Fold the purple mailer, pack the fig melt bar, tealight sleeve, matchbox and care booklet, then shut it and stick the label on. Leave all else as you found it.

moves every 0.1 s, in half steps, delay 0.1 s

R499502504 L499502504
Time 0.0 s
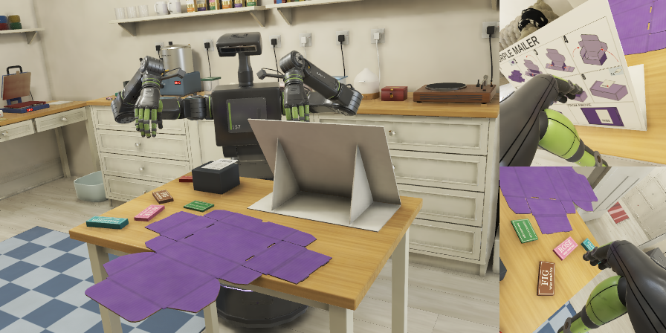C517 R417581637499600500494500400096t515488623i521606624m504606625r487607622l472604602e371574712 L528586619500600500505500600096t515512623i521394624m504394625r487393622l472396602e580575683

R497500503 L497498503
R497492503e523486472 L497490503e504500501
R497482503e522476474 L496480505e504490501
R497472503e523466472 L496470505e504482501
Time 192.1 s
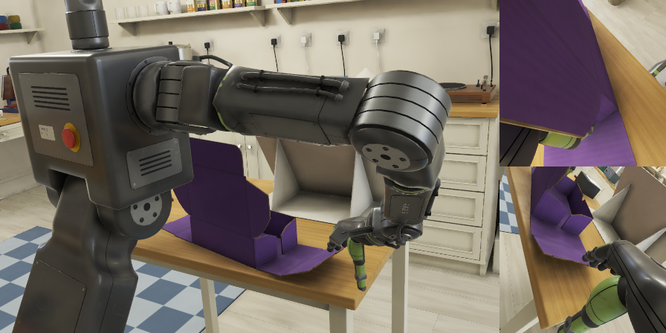C517 R539621463491596526469473591096t515490624i521604625m504604625r488604622l473599605e538530379 L458627541490599495416494554000t517460623i526446626m507449624r490457556l479458549e373556571

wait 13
R499498502498498499500
hold
R499498502500500500500 Lt499476489
R499498502
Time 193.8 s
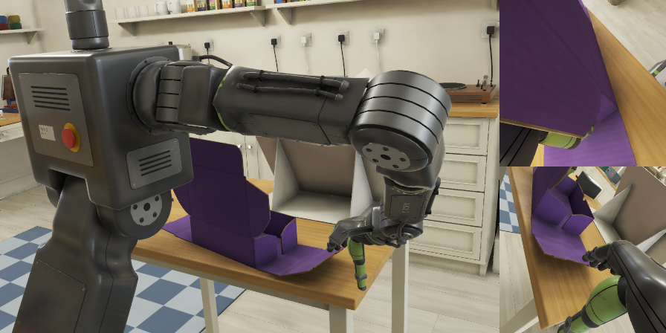C517 R539621463491596525468473591096t515490624i521604625m504604625r488604622l473599605e538530379 L458627541490599495416494554000t517460623i526446626m507449624r490457556l479458549e373556571

hold
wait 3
R497498503
hold
R496500502t500501500i500498500r500497500l499502499e502502501
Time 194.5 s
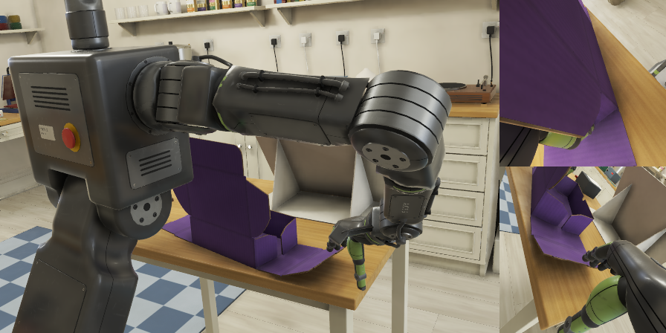C517 R538621464491596526468473591096t515490624i521604625m504604625r488604622l473599605e538530379 L458627541490599495416494554000t517460623i526446626m507449624r490457556l479458549e373556571

R495510503t500509502i500494501m500497500e505506507
R493520505t500505500i500495500m500495500r500496500l500499500e507510511
R495524506500502500500t500502500i500499500m500499500r500497500e451590459
R493524505500504500500t500508501i500496501m500498500r500495500l500498501e442596454
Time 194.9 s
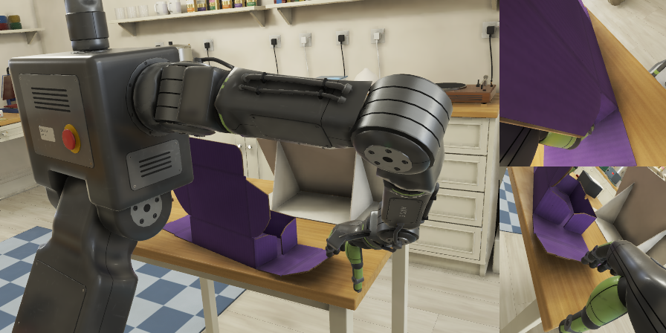C517 R537624464491596525468473591087t515496625i521598626m504600625r488600622l473597606e539531380 L458627541490599495416494554000t517460623i526446626m507449624r490457556l479458549e373557571

R494530508t500501500i500499500m500499500e439606454
R490542502500508500500t500509501i500495501m500497500r500495500l499500500e435614453
R498552493498514499500t500501499i500498499m500495500l500499501
R507560480498522499500t500501499i500497499m500495500r500496500l500497501
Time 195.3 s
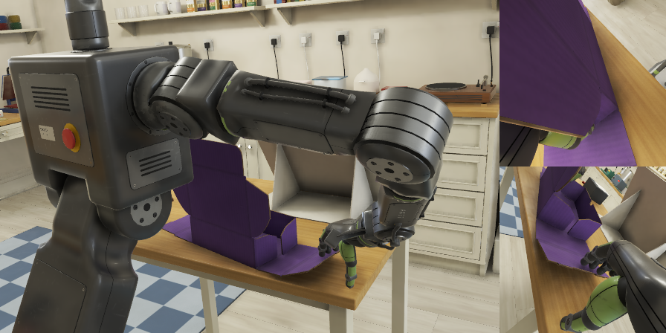C517 R534625469489596526462472588079t515502625i521595626m504598625r488595622l472595607e540535382 L458627541490599495416494554000t517460623i526446626m507449624r490457556l479458549e373556571

R516562469t500501499i500498499m500495500r500496500
R521562460495528496500t500504500i500495500m500495500r500496500l500496501
R522562458493528496500i500495500m500495500r500496500l500497501
R514570465t500505500i500494500m500495500r500496500l500495501
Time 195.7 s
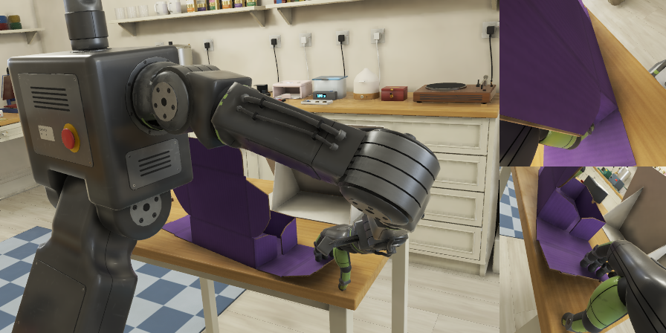C517 R533629470490596527467472590068t516508624i521590625m504592625r488590622l473591608e535546379 L458627541490599495416494554000t517460623i526446626m507449624r490457556l478458550e373556571

R504502501500500500500t498492501i500499500r500499500l500499501e500500500 L504500501500500500500
Rt499480503
Rt501482501
R495504503t500495500l500501500
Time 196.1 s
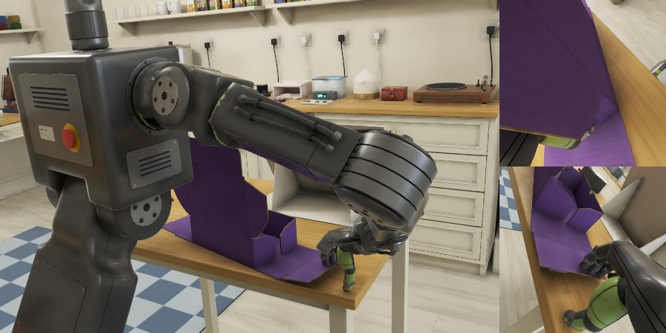C517 R535629469492597524470475592066t515507624i521588625m504588625r488588622l472589609e534546377 L458627541491599495416495553000t517460623i526447626m507449624r490457556l478458550e373556571

hold
hold
hold
R503482497t501505500i500495500m500495500r500495500l500495500
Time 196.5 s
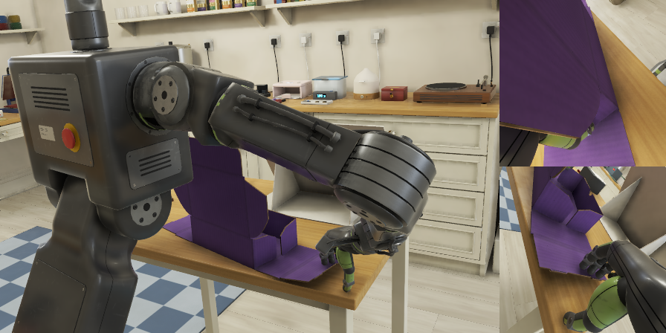C517 R534629469492597525470474592066t514506624i521588625m504588625r488588622l472590609e533546377 L458627541491599495416494553000t517460623i526446626m507449624r490457556l478458550e373556571

R506458492
R508444494500496500500i500495500m500495500l500496500
R503446497498490499500t501504500m500499500r500498500
R497462510497480497500t501511500i500494500m500497500
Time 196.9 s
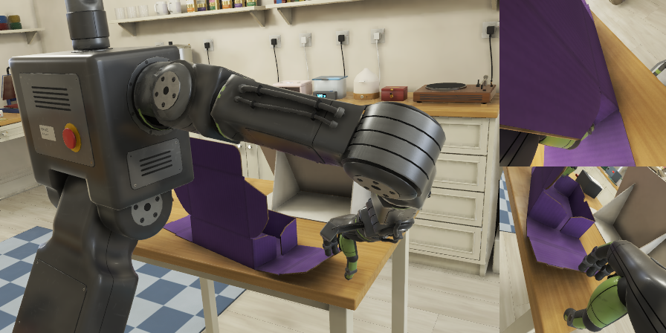C517 R536621468492597524468474591057t515511624i521582625m504582625r488583622l472585609e535538377 L458627541490599495416494553000t517460623i526447626m507449624r490457556l478458550e373556571

R492484519493474496500t500501500i500499500m500499500
R491496524490470494500i500501500
R491498526488466493500m500501500
R492500525490468494500
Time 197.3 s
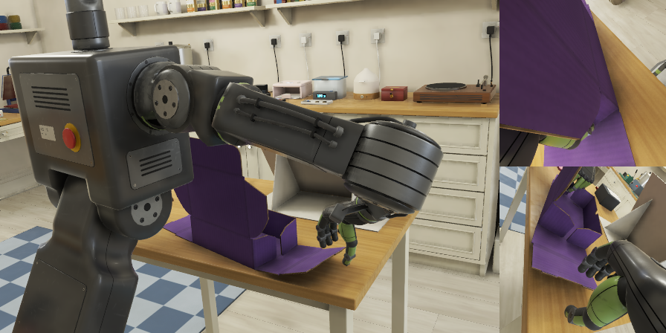C517 R535618472491598517449481584053t515513624i521581625m504581625r488583622l472584609e536543379 L458627541490599495416494553000t517460623i526447626m507449624r490457556l478458550e373556571

R492498522492474494500
R493498512495484496500
hold
R498498499
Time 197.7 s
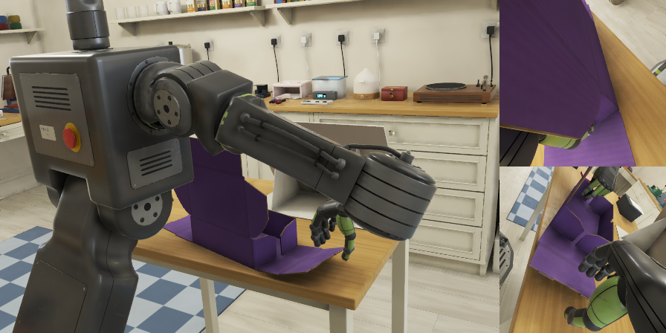C517 R534618476492599510435487575054t515512624i521582625m504582625r488583622l472584609e537554385 L458627541491599495416495553000t517460623i526447626m507449624r490457556l478458550e373556571

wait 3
R498498499
R498498496
hold
hold
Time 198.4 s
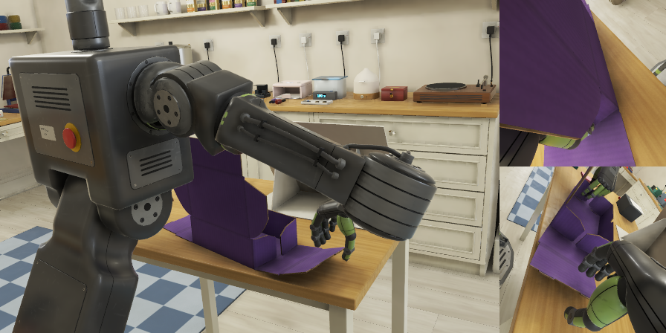C517 R534618475491599511436486575054t515512624i521582625m504582625r488583622l472584609e537554385 L458627541491599495416494553000t517460623i526447626m507449624r490457556l478458550e373556571

hold
Rt500499500i500501500
Rt500495501i499506501m500491497r500496499
Rt500487501i497514501m500477485r500478491l502487500 Li495513495
Rt500481499i495518499m501464463r501463473l505466489
Rt500482498i495516497m502473457r502464457l506456465
